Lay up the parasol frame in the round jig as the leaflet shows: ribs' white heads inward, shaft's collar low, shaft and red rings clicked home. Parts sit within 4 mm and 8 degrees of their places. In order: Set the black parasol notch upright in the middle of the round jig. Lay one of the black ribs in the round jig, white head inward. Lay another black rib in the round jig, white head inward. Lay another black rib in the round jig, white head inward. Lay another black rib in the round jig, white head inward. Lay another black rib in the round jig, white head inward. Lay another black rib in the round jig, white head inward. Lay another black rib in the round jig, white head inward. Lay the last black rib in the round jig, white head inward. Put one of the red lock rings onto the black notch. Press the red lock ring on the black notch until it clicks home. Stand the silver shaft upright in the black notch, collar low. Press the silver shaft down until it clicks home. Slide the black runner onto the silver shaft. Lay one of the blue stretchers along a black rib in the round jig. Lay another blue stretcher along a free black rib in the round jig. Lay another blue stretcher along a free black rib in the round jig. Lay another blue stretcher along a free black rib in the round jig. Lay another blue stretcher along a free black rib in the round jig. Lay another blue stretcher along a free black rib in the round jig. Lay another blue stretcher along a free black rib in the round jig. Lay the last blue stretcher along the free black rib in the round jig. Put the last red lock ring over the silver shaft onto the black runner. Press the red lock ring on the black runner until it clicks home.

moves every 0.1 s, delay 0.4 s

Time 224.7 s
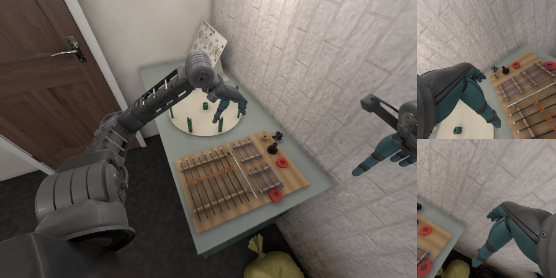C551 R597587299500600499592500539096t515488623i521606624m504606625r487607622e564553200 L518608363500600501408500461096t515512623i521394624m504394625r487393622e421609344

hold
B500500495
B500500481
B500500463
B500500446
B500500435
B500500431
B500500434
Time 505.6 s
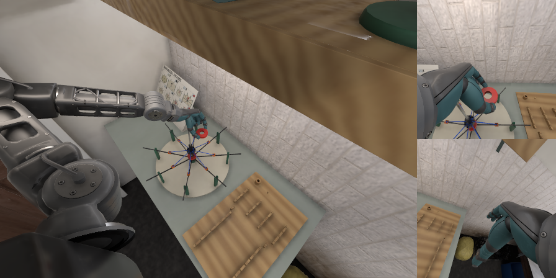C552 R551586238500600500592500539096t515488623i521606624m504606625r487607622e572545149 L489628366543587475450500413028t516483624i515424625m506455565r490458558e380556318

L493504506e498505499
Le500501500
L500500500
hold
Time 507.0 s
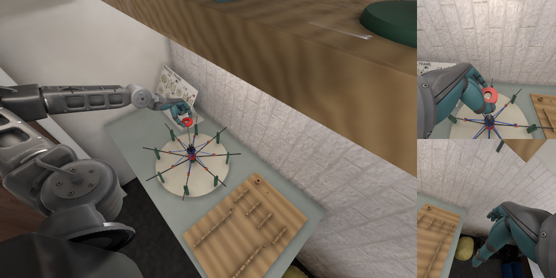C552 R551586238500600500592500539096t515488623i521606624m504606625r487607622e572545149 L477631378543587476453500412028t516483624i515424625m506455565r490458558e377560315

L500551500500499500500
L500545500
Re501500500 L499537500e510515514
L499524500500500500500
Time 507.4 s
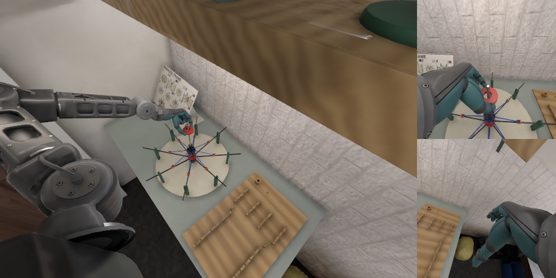C552 R551586238500600500592500539096t515488623i521606624m504606625r487607622e572545149 L477648378544587476453499412028t516483624i515424625m506455565r490458558e382563323

L499514500
hold
L499502501
hold
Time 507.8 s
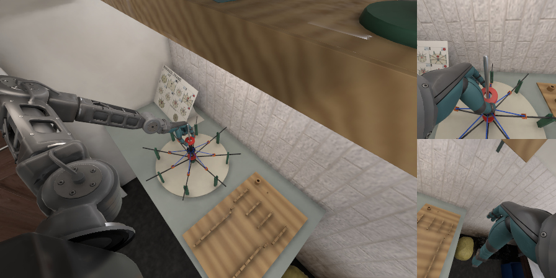C552 R551586238500600500592500539096t515488623i521606624m504606625r487607622e572545149 L477665378545586476454499411028t516483624i515424625m506455565r490458558e386568329

hold
hold
hold
hold
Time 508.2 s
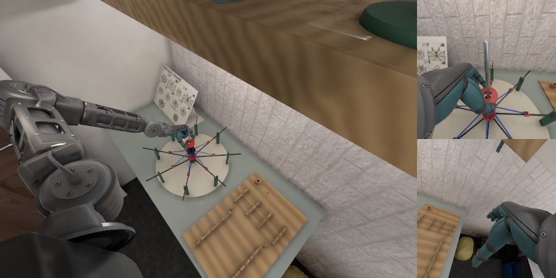C552 R551586238500600500592500539096t515488623i521606624m504606625r487607622e572546149 L477668378545586476454499411028t516483624i515424625m506455565r490458558e387568330

hold
hold
L500499501
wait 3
L500501500e496506497
L500504500499500498500t499493499r500499499e491518491
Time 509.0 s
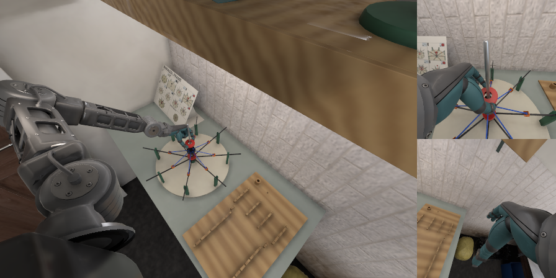C552 R551586238500600500592500539096t515488623i521606624m504606625r487607622e572546149 L477667378545586476454499411028t516483624i515424625m506455565r490458558e387568330

Re501501500 L501505499e490523489
L501504499e494514493
L501503500e499507498
L499504501e500502500
L499504500e501502501
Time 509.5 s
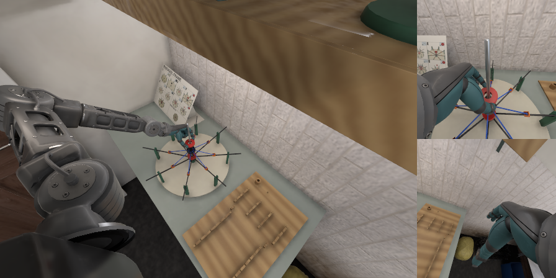C552 R551585238500600500592500539096t515488623i521606624m504606625r487607622e572545149 L477667378546585475454499411028t514483624i515424625m506455565r490457557e385573327

L500506500e502504502
L500504500e501503501
Le500501500
L500501500e500500500
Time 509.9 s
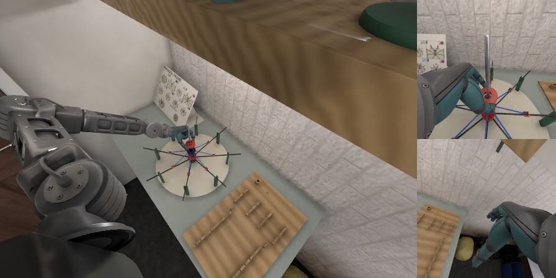C552 R551586238500600500592500539096t515488623i521606624m504606625r487607622e572546149 L477670378546585475454499411028t514483624i515424625m506455565r490457557e385576327

Le500500500
Le500500500
Le500500500
Lt502493499e500500500
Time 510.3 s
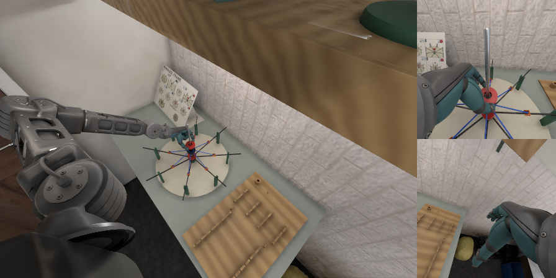C552 R551586238500600500592500539096t515488623i521606624m504606625r487607622e572546149 L477671378546585475454500411028t514483624i515424625m506455565r490457557e385576327

hold
L500502500
L500506500
L500512500
L500515500
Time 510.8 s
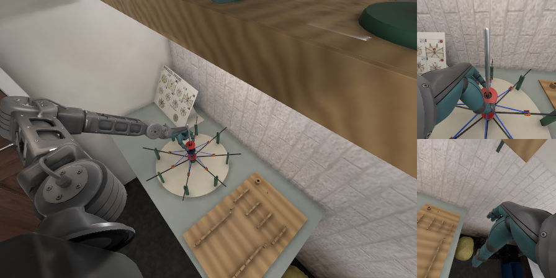C552 R551586238500600500592500539096t515488623i521606624m504606625r487607622e572546149 L477671378546585475454500411028t515483624i515424625m506455565r490457557e385577327

L500516500
L500513500
L500509501
L500505501
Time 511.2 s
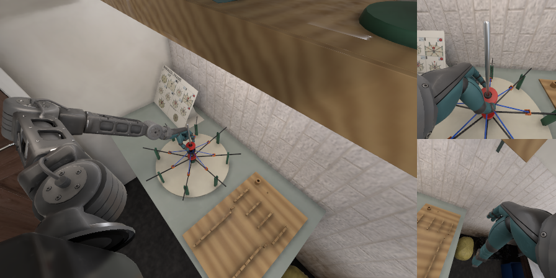C552 R551586238500600500592500539096t515488623i521606624m504606625r487607622e572546149 L477674378546585475454499411028t516483624i515424625m506455565r490457557e385580327

hold
hold
L499500500
hold
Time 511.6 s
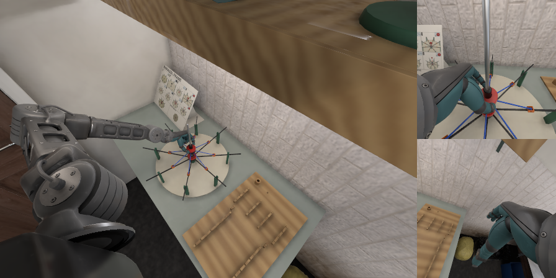C552 R551586238500600500592500539096t515488623i521606624m504606625r487607622e572546149 L478679379546585475454500411028t516483624i515424625m506455565r490457557e386584327

hold
Lt500496500i501504500
Lt500499500i500501500
Lt500502500i500498500
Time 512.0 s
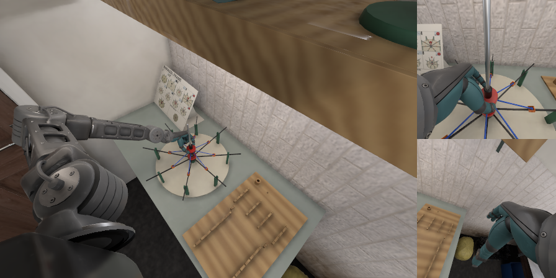C552 R551586238500600500592500539096t515488623i521606624m504606625r487607622e572546149 L477679379546585475454500411028t516483624i515424625m506455565r490457557e386584327

Lt500504500i500496500
Lt500505500i500495500
Lm500500501r500501501
Lm500501505r500502505
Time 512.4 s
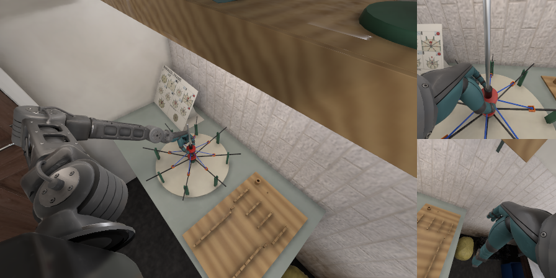C552 R551586238500600500592500539096t515488623i521606624m504606625r487607622e572546149 L477679379546585475454500411029t516484624i515423625m506455565r490457557e386584327

Lm500501507r500501505
Lm500501507r500501506
Lr500501505
L500498500m500500503
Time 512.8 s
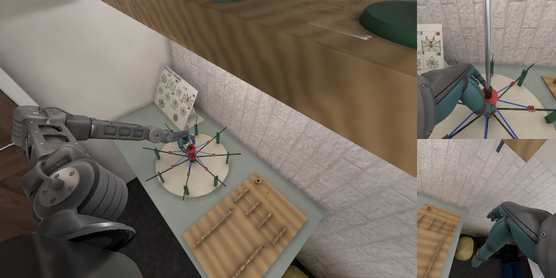C552 R551586238500600500592500539096t515488623i521606624m504606625r487607622e572546149 L477679379546585475454500411037t515488624i515418625m506455565r490458557e386584327

L500496500
L499493501501500500500t499500500
L499492502501500501500e507479511
L501493501501500502500e510473517
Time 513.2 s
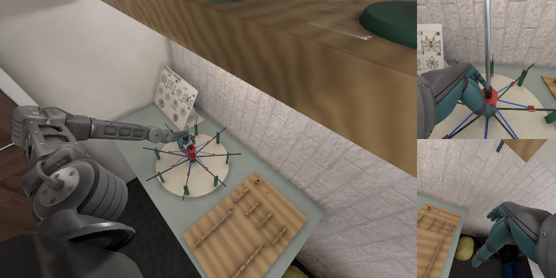C552 R551586238500600500592500539096t515488623i521606624m504606625r487607622e572546149 L477679379546585475454500411037t516489624i515418625m506457573r490460565e386584327

Le510482513
L502500498
L500500499500500500500
hold
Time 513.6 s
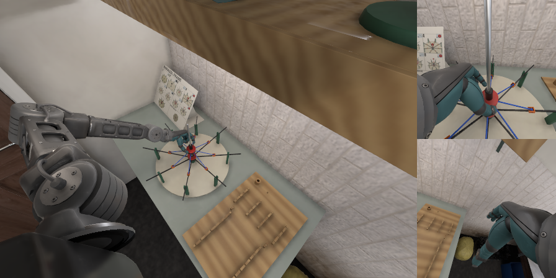C552 R551586238500600499592500539096t515488623i521606624m504606625r487607622e572546149 L477676379546586476454500411037t515489624i515418625m506457574r490460566e388577331

hold
R500500500
hold
Lt500489500i500511500
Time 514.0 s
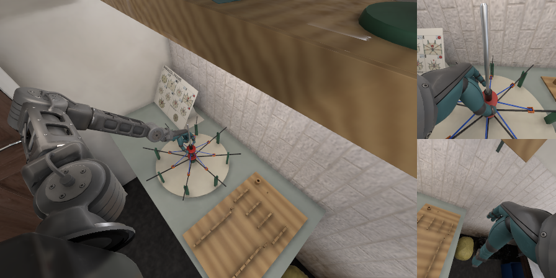C552 R551586238500600500592500539096t515488623i521606624m504606625r487607622e572546149 L478676379545586476453500411037t515489624i515418625m506457574r490460566e389575332

Lt500488500i500512500
Lt500489500i500512500
Lt500491500i500505500
Lt500498500i500505500
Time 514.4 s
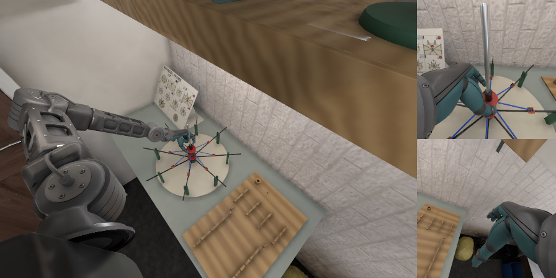C552 R551586238500600500592500539096t515488623i521606624m504606625r487607622e572546149 L477676379545586476453500411037t515489624i515418625m506457574r490460566e389575332

Lt500497500
hold
Lt501493499i501506499m500500498r500500498
Lt500498500i500502500m500499500r500500501
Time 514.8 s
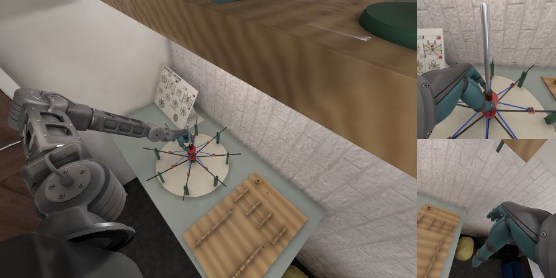C552 R551586238500600500592500539096t515488623i521606624m504606625r487607622e572546149 L477676379545586476453500411017t515475625i515431625m506457574r490460566e389575332

Lt500495499i500506499m500500499r500500499
Lt499501500i499498500m500500501r500500501
Lt500501500
hold
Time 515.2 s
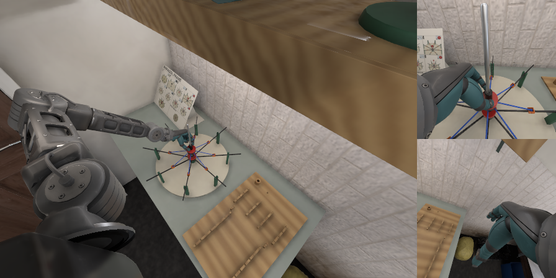C552 R551586238500600500592500539096t515488623i521606624m504606625r487607622e572546149 L477676379545586476453500411011t515472624i516436625m506457573r490460565e389575332

hold
hold
hold
hold
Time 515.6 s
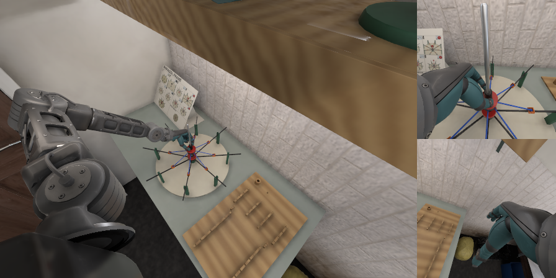C552 R551586238500600500592500539096t515488623i521606624m504606625r487607622e572546149 L477676379545586476453500411011t515472624i515435625m506456574r490460566e389575332

Le498505495
hold
L500502499
L500503500e504495506
L500505500e508493510
L500505501e509493510
L500506500e509494509
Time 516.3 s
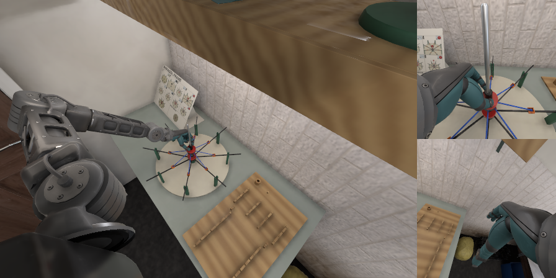C552 R551586238500600499592500539096t515488623i521606624m504606625r487607622e572546149 L477676379545586476453500411012t515472624i515435625m506456574r490460566e388576331

L499508500e508497509
L499510499t498499500e508498508
L499511498t498498500e509499509
L499513498t497493499i500503500m500500498r500500499e510499510
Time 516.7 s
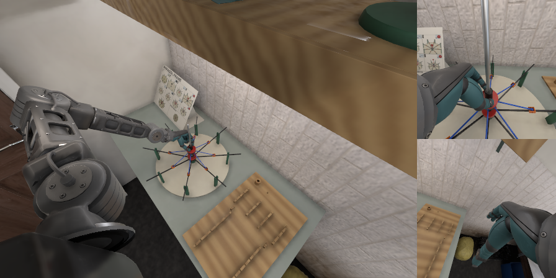C552 R551586238500600500592500539096t515488623i521606624m504606625r487607622e572546149 L478678379545586477454500411012t516473624i515435625m506456574r490460566e392573334

L499515498t497491498i500504499m500500497r500500497e511499511
L501501497500500500500m500500497e500499499
L499500495m500500497r500500497e496501496
Li500501500m500500497r500500497e498501497
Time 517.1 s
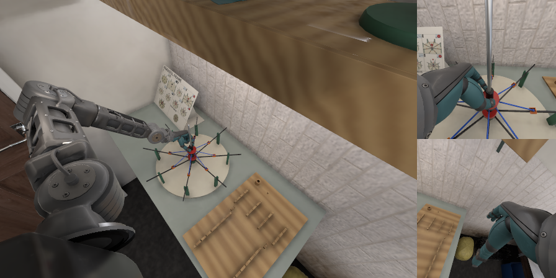C552 R551586238500600500592500539096t515488623i521606624m504606625r487607622e573546149 L478679379545586476454500411013t519474624i516437624m506456574r490460566e394572336

Lt500496500i501503500m500500497
Lm500500497r500500497
Lt500495499i501504499m500500497r500499498
Lt499495499i500503499m500500497r500499498
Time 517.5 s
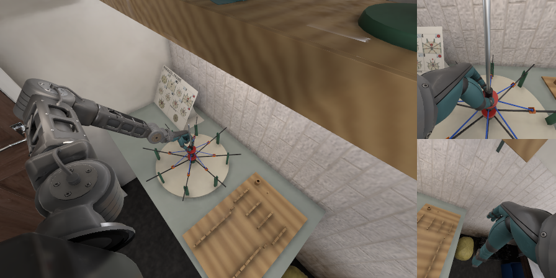C552 R551586238500600499592500539096t515488623i521606624m504606625r487607622e572546149 L478679378546586476454500411008t517470624i516439624m506456570r490460562e393572336

L499501500500500501500t499497500i500502500m500500499
L498499499t500499500i500501500m500500501r500501501
L498497499501501501500t500502500i500499500m500500502
L499497499501501501500t500504500i500497500
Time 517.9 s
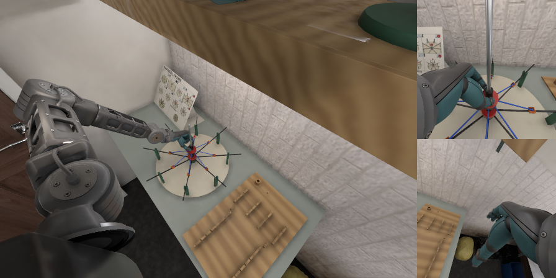C552 R551586238500600500592500539096t515488623i521606624m504606625r487607622e573546149 L478679379546586476454500411007t518470624i516439625m507456566r490459559e393572336

Lt500506500i500495500
Lt499517500i500482501m500500502r500500503
L499499500t498527500i499471501r500500505
L498496501m500500506r500500505e500496499
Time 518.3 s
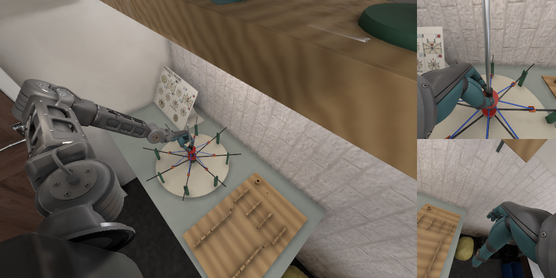C552 R551586238500600499592500539096t515488623i521606624m504606625r487607622e572546149 L477678378544587476453500412009t518471624i516437625m507456567r490460560e393571335

Re499498500 L496492502e499491499
L494486503i500496499r500500502e499484498
L491481504t499502500e501476499
L489476505e506467501
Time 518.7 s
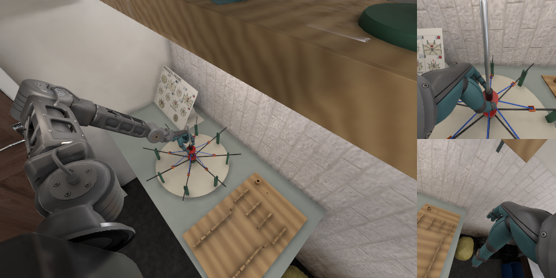C552 R551586238500600500592500539096t515488623i521606624m504606625r487607622e573546149 L477678378544587477453500412041t516492625i515414626m507456569r490460563e392571335

L488475505i500499500e508465501
L485473503e508463498
L481472502e506462494
L475471500e507460491
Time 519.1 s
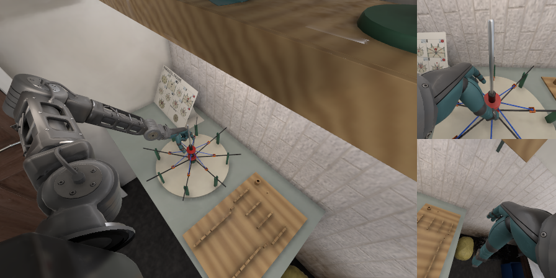C550 R552586242500600500592500540096t515488623i521606624m504606625r487607622e574545153 L473670383544587477454500411054t515501624i515406625m507456574r490460566e393561337

L472470499
L471471498
L474474498
L480480498
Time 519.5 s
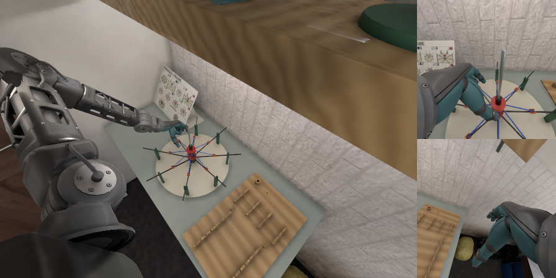C552 R551587238500600500592500539096t515488623i521606624m504606625r487607622e572546149 L467661381543587477453500412055t515501625i515405625m507456574r490460566e395547333

L487487499
L494494500
hold
hold
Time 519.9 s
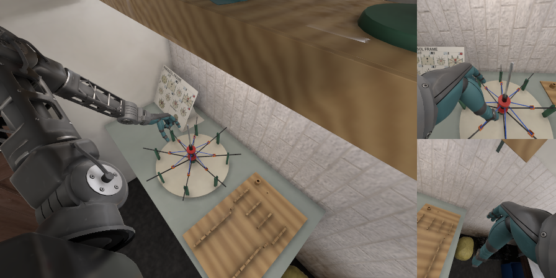C552 R551587238500600500592500539096t515488623i521606624m504606625r487607622e572546149 L456650381543587477453500412055t515501625i515405625m507456574r490460566e398534328

hold
hold
L499501500
hold
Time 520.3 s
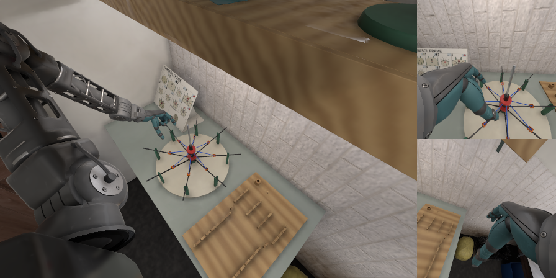C552 R551587238500600500592500539096t515488623i521606624m504606625r487607622e572546149 L454648380544587477453500412055t515501625i515405625m507456574r490460566e398532327

L499501500
hold
hold
hold
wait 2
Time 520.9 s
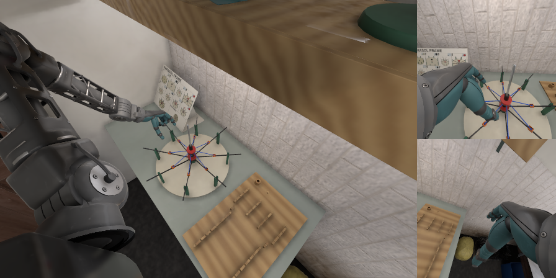C552 R551587238500600500592500539096t515488623i521606624m504606625r487607622e572546149 L454648380544587477453500412055t515501625i515405625m507456574r490460566e398533327

hold
hold
hold
hold
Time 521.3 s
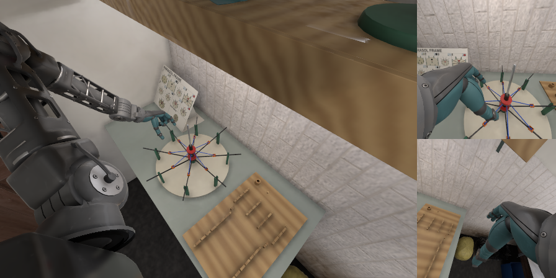C552 R551587238500600500592500539096t515488623i521606624m504606625r487607622e572546149 L454648380544587477453500412055t515501625i515405625m507456574r490460566e398533327

hold
hold
hold
hold
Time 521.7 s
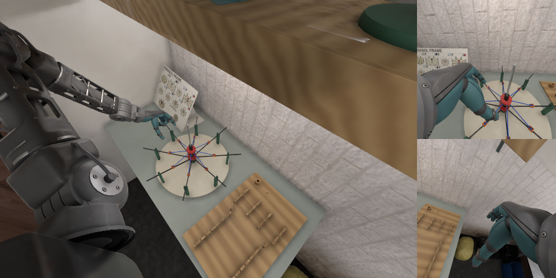C552 R551587238500600500592500539096t515488623i521606624m504606625r487607622e572546149 L454648380544587477453500412055t515501625i515405625m507456574r490460566e398533327

done
